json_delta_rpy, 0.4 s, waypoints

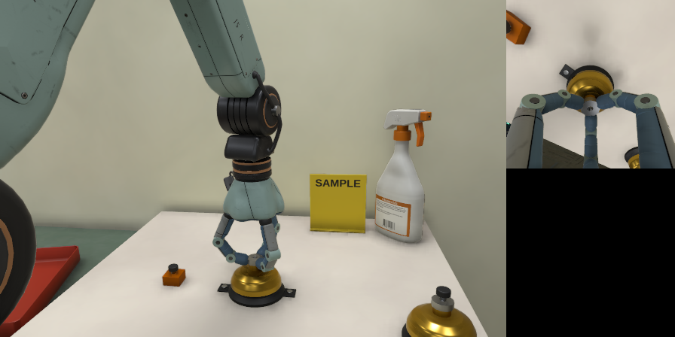R 392 14 50, 1 0 -100, 48 -88 0, 19, tips 0 -19 131, 16 8 131, -14 9 131. Base. Camera -105 -309 362, 81 53 -25, 53 -85 -4

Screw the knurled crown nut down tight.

{"arm": {"position": {"x": 0.1, "y": 0.7, "z": 0.9}, "rotation": {"roll": 0.1, "pitch": 0.1, "yaw": -30.2}, "grip": 0.03, "thumb": {"thumb_x": 0.0, "thumb_y": 10.1, "thumb_z": -6.2}, "index": {"index_x": -12.7, "index_y": -7.4, "index_z": -9.3}, "middle": {"middle_x": 11.0, "middle_y": -9.1, "middle_z": -9.2}}, "base": {"forward": 0.1, "left": 0.0, "turn_left": 0.0}}
